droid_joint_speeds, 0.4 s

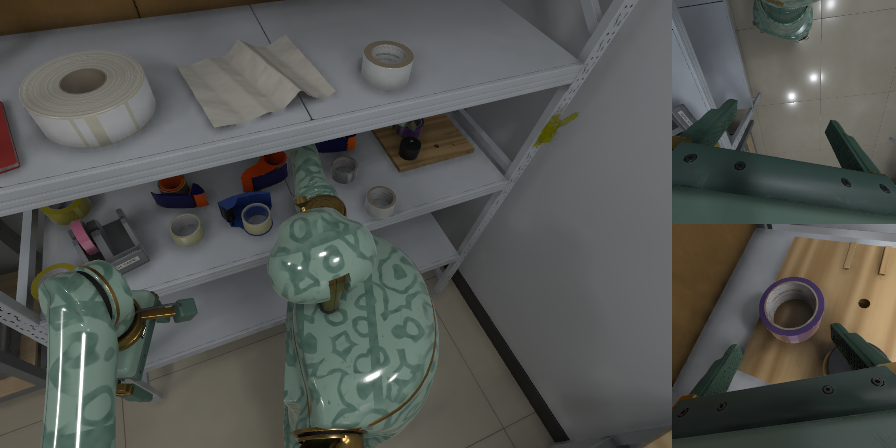R joints 87 73 97 84 99 64 -51, -219 -799 98, -43 -53 -73, -77 64 -1, 110. L joints 139 24 -84 98 -96 133 -147, 339 76 343, 0 0 -100, 0 100 0, 110. Torso joints 347. Base. Camera 92 254 952, -7 -58 -82, -100 4 6

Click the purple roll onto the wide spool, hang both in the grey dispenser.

[0.01, 0.15, 0.11, -0.19, 0.08, -0.22, 0.00, 0.00, 0.00, 0.00, 0.00, 0.00, 0.00, 0.00, 0.00, 0.00, 0.000, 0.000, 0.000, 0.000]
